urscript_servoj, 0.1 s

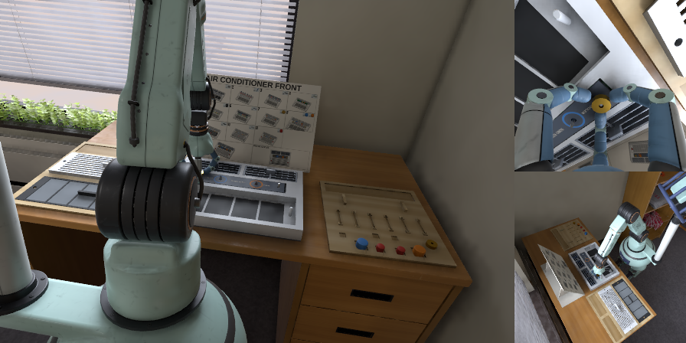R joints -8 19 123 -3 27 -5, 368 59 43, 0 0 -100, 96 28 0, 30, tips 0 -23 133, 20 12 133, -20 12 132. Torso joints 193. Base. Camera -364 -177 562, 84 7 -54, 13 -99 7
servoj([-0.1477, 0.3376, 2.1455, -0.0590, 0.4797, -0.0873])
rq_move(201)
set_thumb([0.000, -0.023, 0.133])
set_index([0.020, 0.012, 0.133])
set_middle([-0.020, 0.012, 0.132])
set_torso([0.193])
set_base([0.000, 0.000, 0.0000])

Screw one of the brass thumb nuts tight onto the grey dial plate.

servoj([-0.1467, 0.3408, 2.1389, -0.0540, 0.4908, -0.5465])
rq_move(200)
set_index([0.019, 0.011, 0.133])
set_base([0.000, 0.000, -0.0001])
